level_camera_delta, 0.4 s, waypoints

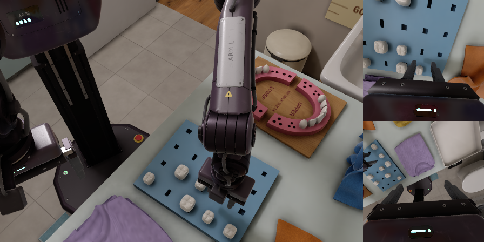R -226 499 217, 1 100 0, -87 1 -49, 110. L 87 753 301, 0 100 0, 86 0 -51, 39. Base. Camera 831, -1 82 57, 100 1 0

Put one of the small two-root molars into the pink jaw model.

R500500501 L470504471499508499500 B500500500
